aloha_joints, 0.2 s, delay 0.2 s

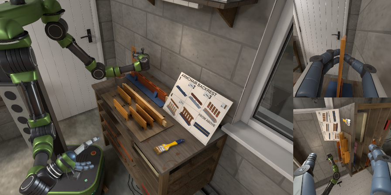R joints 69 8 96 115 -106 115, 403 -458 218, 65 67 -35, -29 -21 -93, 126, tips 0 -75 146, 12 74 147, -12 74 147. L joints 11 28 72 93 77 -10, 543 544 257, -61 79 -1, 79 61 0, 3, tips 0 10 144, 12 -10 147, -12 -10 147. Torso joints 610. Base. Camera 640 -993 901, 0 81 -59, 100 0 0
[0.188, 0.483, 1.260, 1.616, 1.348, -0.173, 0.02, 0.000, 0.010, 0.144, 0.012, -0.010, 0.147, -0.012, -0.010, 0.147, 1.204, 0.142, 1.672, 2.008, -1.847, 2.006, 1.00, 0.000, -0.075, 0.146, 0.012, 0.074, 0.147, -0.012, 0.074, 0.147, 0.610, 0.000, 0.000, 0.000]

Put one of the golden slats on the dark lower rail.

[0.195, 0.483, 1.211, 1.594, 1.326, -0.128, 0.00, 0.000, -0.010, 0.134, 0.012, 0.008, 0.138, -0.012, 0.010, 0.137, 1.204, 0.142, 1.672, 2.008, -1.847, 2.006, 1.00, 0.000, -0.075, 0.146, 0.012, 0.074, 0.147, -0.012, 0.074, 0.147, 0.610, 0.000, 0.000, 0.000]
